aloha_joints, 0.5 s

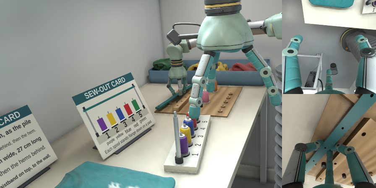R joints 71 75 -84 64 -116 92 -4, 424 -643 27, 0 1 -100, -82 57 0, 16, tips 0 -25 147, 4 10 144, -10 8 142. L joints 116 42 -99 73 -121 130 -105, 554 318 322, 0 0 -100, 0 -100 0, 142, tips 0 82 147, 71 -41 147, -71 -41 147. Torso joints 321. Camera 753 822 506, -9 -95 -29, -99 12 -11
[2.020, 0.726, -1.730, 1.278, -2.105, 2.261, -1.827, 1.00, 0.000, 0.082, 0.147, 0.071, -0.041, 0.147, -0.071, -0.041, 0.147, 1.242, 1.306, -1.462, 1.116, -2.024, 1.598, -0.070, 0.12, 0.000, -0.025, 0.147, 0.004, 0.010, 0.144, -0.010, 0.008, 0.142, 0.321]

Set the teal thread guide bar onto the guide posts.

[2.020, 0.727, -1.730, 1.278, -2.105, 2.261, -1.828, 1.00, 0.000, 0.082, 0.147, 0.071, -0.041, 0.147, -0.071, -0.041, 0.147, 1.320, 1.327, -1.464, 1.213, -2.100, 1.699, -0.032, 0.01, 0.000, -0.005, 0.138, 0.000, -0.011, 0.136, -0.007, -0.001, 0.139, 0.321]
